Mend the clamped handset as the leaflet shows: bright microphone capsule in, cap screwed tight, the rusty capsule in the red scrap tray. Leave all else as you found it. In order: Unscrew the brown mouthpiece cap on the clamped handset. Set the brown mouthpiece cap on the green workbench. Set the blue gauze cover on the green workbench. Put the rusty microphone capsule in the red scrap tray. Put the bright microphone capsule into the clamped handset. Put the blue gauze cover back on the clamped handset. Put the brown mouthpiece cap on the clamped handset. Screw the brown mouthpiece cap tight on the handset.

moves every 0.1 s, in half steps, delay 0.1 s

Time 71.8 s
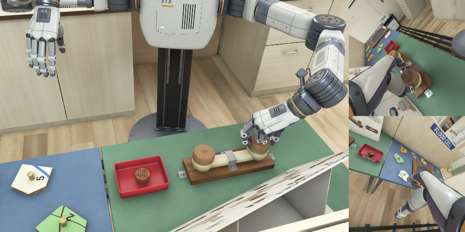C541 R424624440500600500499500400096t515488623i521606624m504606625r487607622l472604602e371613517 L565660405500600500599500489049t514486624i524422626m506421625r490457556l478459551e619613477

L500502500500590500500
L500502500500560497500
hold
L500502500500508497500
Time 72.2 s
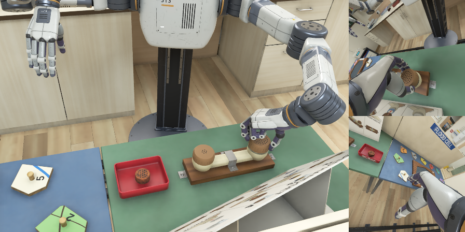C541 R424625440500600500499500400096t515488623i521606624m504606625r487607622l472604602e371613517 L565660405498600500580501441049t514486624i524422626m506421625r490457556l478459551e601614465

Lt505457486i497523494
hold
Lt504466492i497517497m500516496
L500500500500498497500t501488499i499506500m500506499
L499500498500496497500t500501500i501499500m500499500e499492498
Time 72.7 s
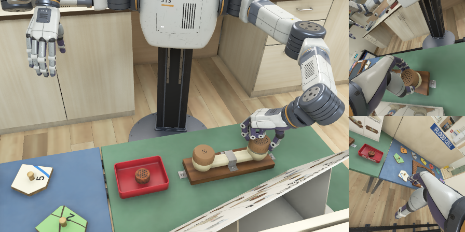C541 R424625440500600500499500400096t515488623i521606624m504606625r487607622l472604602e371613517 L565660405499600500578501438049t515486624i524422625m506421625r490457556l478459551e600614465

L500500497500492497500t500503500i501497500m500497500e504494502
L502500499502484499500t500504500i500495500m500495500
L502502499500464500500t500508500i499490500m500490500r500502504l500501504
L500502500500440500500t500505500i499493500m500494500r500501504l500501503e568498538
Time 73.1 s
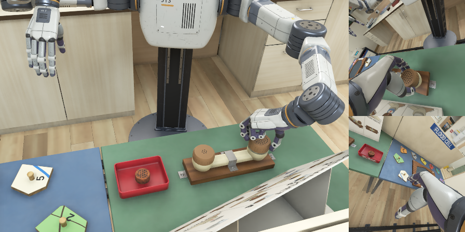C541 R424625440500600500499500400096t515488623i521606624m504606625r487607622l472604602e371613517 L565660405500600500581500442057t515490625i524419626m506418626r490457556l478459551e601614465

Re500500500 L503500500499412498500t500501500i500498500m500499500r500502507l501502505
L503498500500392500500t500498500l501500503
L501496502498384501500r500501505l500500503
L500500503498386501500t500498500r500500502l500500503
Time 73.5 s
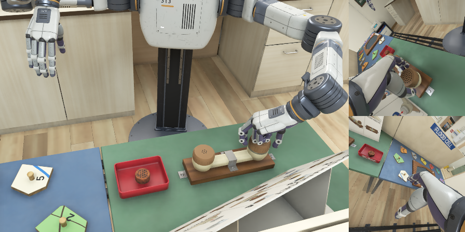C541 R424624439500600500499500400096t515488623i521606624m504606625r487607622l472604602e371613517 L565660405501600501600499493066t515494625i524413626m506413626r490460563l478460556e617612475

L498498501498394501500r500500502l500500502e557464560
L499498498498404501500
L500498500498412501500l501500501
L500498500498416501500
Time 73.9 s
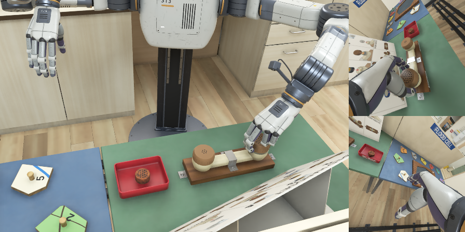C541 R424625440500600500499500400096t515488623i521606624m504606625r487607622l472604602e371613517 L565660405501600501579499562064t515492625i524414626m506414626r490460566l478460559e628607487

L500498500498420501500e499460508
L500500500500418500500l500501501e488472494
L497500500500410500500e483490483
L499500498500402500500
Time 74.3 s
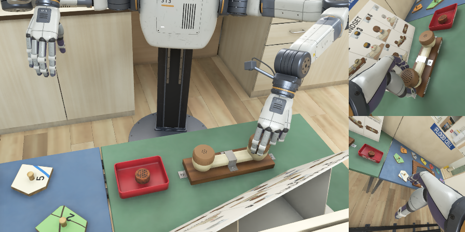C541 R424624440500600500499500400096t515488623i521606624m504606625r487607622l472604602e371613517 L565660405500600501533499594063t515492625i524414626m506414626r490460566l479461559e629600489

L499500498499394498500
L499500498499386498500e431474443
L499500498499382498500
L499498498502380499500e408488435
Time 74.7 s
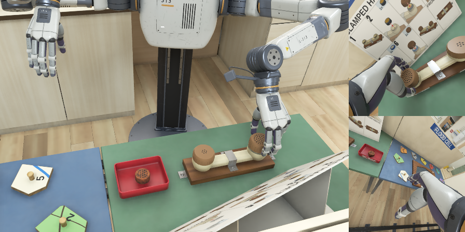C541 R424625440500600500499500400096t515488623i521606624m504606625r487607622l472604602e371613517 L565660405499600500463500593063t515492625i524414626m506414626r490460566l478461560e620598481

L500500500502378499500
L498502501502380499500e405506445
L500502503503388498500e407500455
L497502502504400499500e414490468
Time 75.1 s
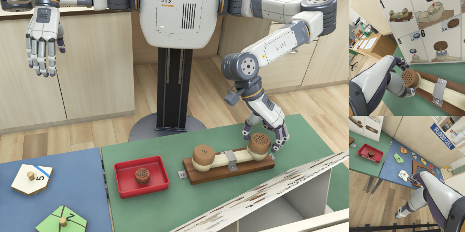C541 R424625440500600500499500400096t515488623i521606624m504606625r487607622l472604602e371613517 L566660405499600499406500535063t515492625i524414626m506414626r490460566l478461560e603597469

L498500501503418500500e428486477
L498498501500438500500e445488485
L501498502500464500500
hold
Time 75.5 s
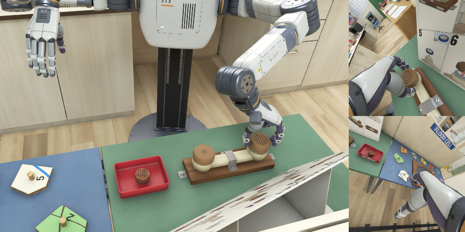C541 R424625440500600500499500400096t515488623i521606624m504606625r487607622l472604602e371613517 L565660405500600500403500477063t515492625i524414626m506414626r490460566l478461560e589595464

hold
L499502498500500500500
hold
hold
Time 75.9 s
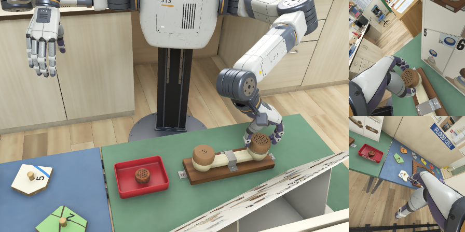C541 R424625440500600500499500400096t515488623i521606624m504606625r487607622l472604602e371613517 L565660405500600500404500471063t515492625i524414626m506414626r490460566l478461560e588595463

Lt500496500i500503500m500505500
L500500500502502499500
Lt500496500i500503500m500505500
L500500500500504500500t500496500i500504500m500506500
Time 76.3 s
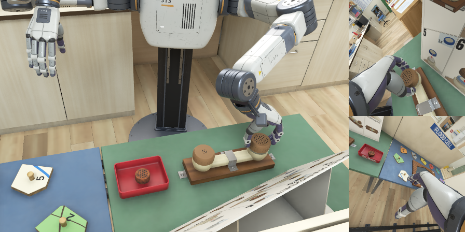C541 R424625440500600500499500400096t515488623i521606624m504606625r487607622l472604602e371613517 L565660405500600500404500471058t515490625i524416626m506418626r490460566l478461560e587595463

L500500500500510500500t500496500
L500500500501520502500t500501500i500504500m500500499
L500500500501540502500i500505500
L500500500500560500500t501485498i499507499m500509498r500500499l501499499e538476520
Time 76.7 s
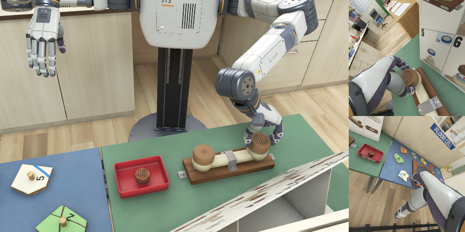C541 R424625440500600500499500400096t515488623i521606624m504606625r487607622l472604602e371613517 L565660405500600501402500478054t515488625i524419626m506420626r490460566l478461560e588594463

L500500500498586501500t502468493i498515497m500517496r500500497l501500497
L500500500498608501500t503457487i498521495m500522493l501500497e575472540
L500500500500618500500r500500497l501500497
L500500500500618500500t503457486i498522495m500523493r500500497l501500497
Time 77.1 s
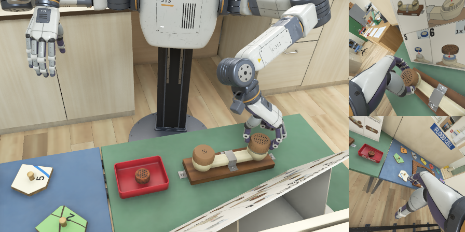C541 R424625440500600500499500400096t515488623i521606624m504606625r487607622l472604602e371613517 L565660405500600500406500533050t515486624i524421625m506421625r490460564l479461558e599590469

L500500500500618500500e596504560
L500500500500618503500r500500497l500500498
L500500500500614503500e580520559
L500500500498608501500t504458486r500499497l500500498
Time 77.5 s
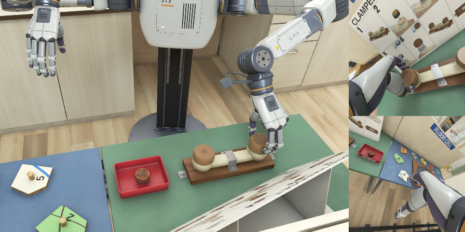C541 R424625440500600500499500400096t515488623i521606624m504606625r487607622l472604602e371613517 L565660405500600501460499592049t515486624i524421625m506421625r490460560l479461555e617590480

L500500500498598501500
L500500500500586500500
L500500500501580502500r500499498l500499499
L500500500501578502500
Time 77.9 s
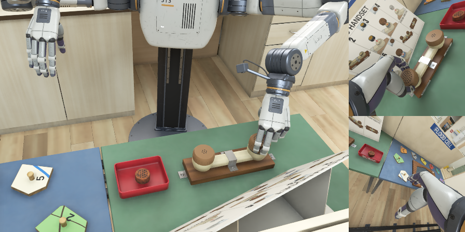C541 R424625440500600500499500400096t515488623i521606624m504606625r487607622l472604602e371613517 L565660405500600500528499596049t515486624i524421625m506421625r490459558l479461553e627596488

L500500500498578501500e509556496
L500500500498580501500r500498499l500499499
L500500500500586500500
L500500500500594500500
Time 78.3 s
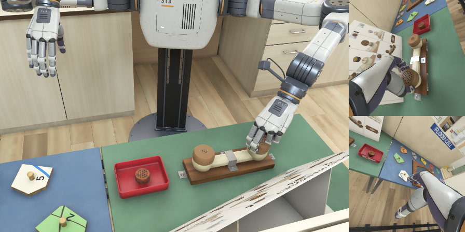C541 R424625440500600500499500400096t515488623i521606624m504606625r487607622l472604602e371613517 L565660405500600500573500568049t515486624i524422625m506421625r490458556l478460552e629605488

L500500500500602500500
L500500500500610500500e427524431
L500500500500612500500
L500500500500604500500
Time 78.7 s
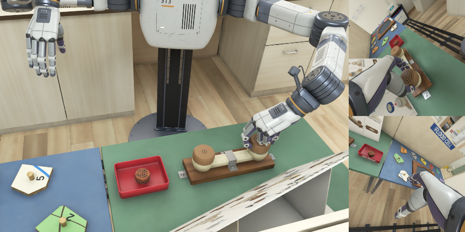C541 R424625440500600500499500400096t515488623i521606624m504606625r487607622l472604602e371613517 L565661405500600500599500515049t515486624i524422625m506421625r490457556l478459551e620612478

L500500500500588500500e408496445
L500500500502568499500
L500498500500548497500
L500498500500524497500
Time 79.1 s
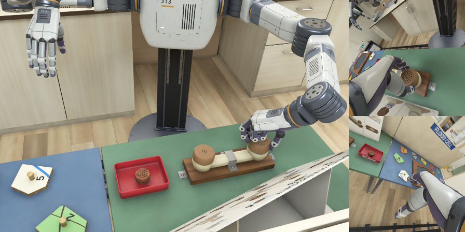C541 R424625440500600500499500400096t515488623i521606624m504606625r487607622l472604602e371614517 L565661405499600500585501447049t515486624i524422625m506422625r490457556l478459551e603613466

hold
hold
hold
L500498500500500500500
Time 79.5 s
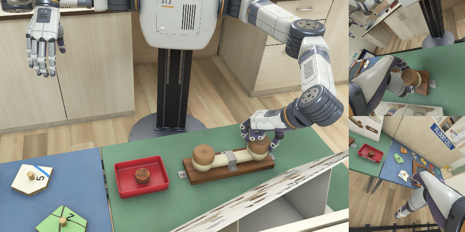C541 R424625440500600500499500400096t515488623i521606624m504606625r487607622l472604602e371614517 L565661405500600500578500438049t516486624i524422625m506422625r490457556l478459551e599613464

Lt502461489i498520496m499521494l500499500
Lt501482497i499509499m500510498
L500498500500498500500t500501500i500499500m500499500l500501500
L500500500500494500500t500503500i500497500m500498500l500501500
L500500500500488500500t500504500i500496500m500496500
L500500500500470500500t500509500i499491500m500491500r500501502l501501502
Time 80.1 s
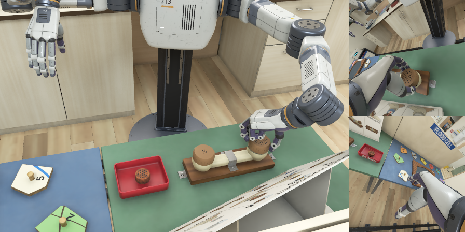C541 R424625440500600500499500400096t515488623i521606624m504606625r487607622l472604602e371614517 L565661405500600500580500440055t516489624i525419625m506419625r490457556l478459551e600613465

L500500500500448500500t499506500i499493500r500502506l501501505
L503500500500422500500t499502500i499498500m500498500r500501504l501501504
L503500500500398500500t499498500r500503504e601490568
L501500502500386500500t500497500i500502500r500502504l500500502
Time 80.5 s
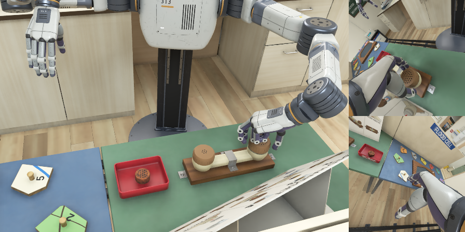C541 R424625440500600500499500400096t515488623i521606624m504606625r487607622l472604602e371614517 L565661405501600500597499477067t515495624i524413625m506413625r490459561l478460555e610613470

L501498502498384501500
L498500501498392501500e562462564
L498500501497404502500r500500502l500500502
L498500501498414501500r500499501
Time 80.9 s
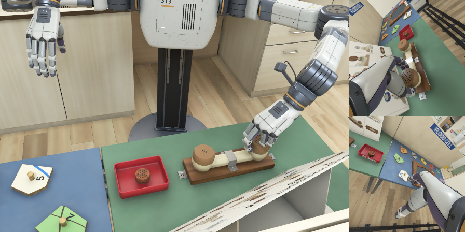C541 R424625440500600500499500400096t515488623i521606624m504606625r487607622l472604602e371613517 L565661405501600501586499551063t515493624i524414625m506414625r490461564l478460557e626608484

L500498500498418501500r500499501
L499498498498420501500l501500501e496452508
L500500500500420500500e492468499
L498500501500414500500e491504487
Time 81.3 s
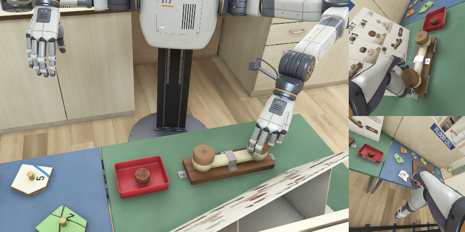C541 R424624440500600500499500400096t515488623i521606624m504606625r487607622l472604602e371613517 L565660405500600500545500589063t515492624i524414625m506414625r491460566l479461559e629600489

L500502500500406500500e482520474
L500500497500398500500
L499500498500388500500
L497498500500382497500
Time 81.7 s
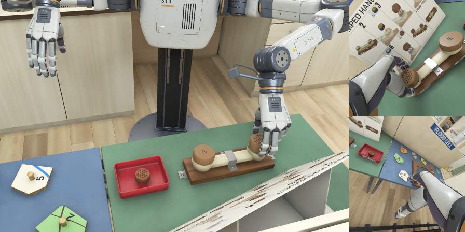C541 R424625440500600500499500400096t515488623i521606624m504606625r487607622l472604602e371613517 L566661405499600500481499598063t515492624i524414625m506414625r491460566l479461559e625600485

L499500498500378497500e409484432
L500500500502378499500e398480435
L500502500502380499500
L498500501503384498500e402496451
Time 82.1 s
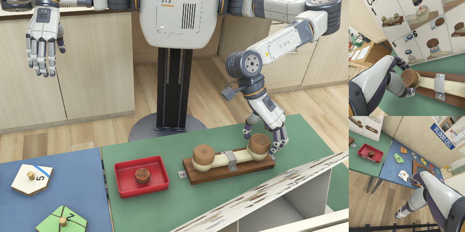C541 R424625440500600500499500400096t515488623i521606624m504606625r487607622l472604602e371613517 L565660405499600499415500552063t515492624i524414625m506414625r491460566l479461559e609597472

L500502503503394498500e409494461
L498500501502410499500e423488474
L498500501502432499500e439490482
L498498501501454502500
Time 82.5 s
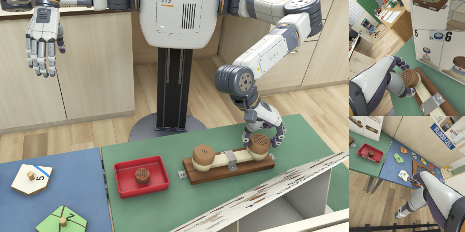C541 R424625440500600500499500400096t515488623i521606624m504606625r487607622l472604602e371613517 L565661405500600500400500492063t515492624i524414625m506414625r491460566l479461559e592596464

L498498501501476502500
hold
L500502500
hold
